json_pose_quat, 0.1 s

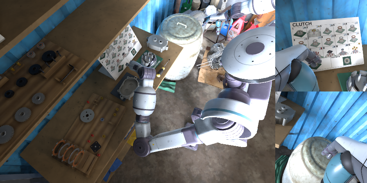R 299 -653 152, 0 0 -100, 94 -35 0, 119, tips 21 -14 152, 30 130 154, 6 130 155. L 680 -45 156, 6 -48 -88, -100 -1 -7, 119, tips 21 14 152, 34 -129 154, 9 -130 155. Base. Camera 327 560 1185, 23 -37 -90, -89 -45 -5
{"right": {"position": [0.299, -0.653, 0.152], "rotation": [0.000, 0.821, 0.570, -0.002], "gripper": 0.119, "thumb": [0.021, -0.014, 0.152], "index": [0.030, 0.130, 0.154], "middle": [0.006, 0.130, 0.155]}, "left": {"position": [0.680, -0.045, 0.156], "rotation": [0.150, 0.683, -0.687, 0.197], "gripper": 0.119, "thumb": [0.021, 0.014, 0.152], "index": [0.034, -0.129, 0.154], "middle": [0.009, -0.130, 0.155]}, "base": [0.000, 0.000, 0.000]}

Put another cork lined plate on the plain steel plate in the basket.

{"right": {"position": [0.299, -0.654, 0.151], "rotation": [0.000, 0.821, 0.570, -0.003]}, "left": {"position": [0.682, 0.012, 0.155], "rotation": [0.160, 0.717, -0.639, 0.227], "thumb": [0.021, 0.013, 0.152], "middle": [0.009, -0.130, 0.154]}}
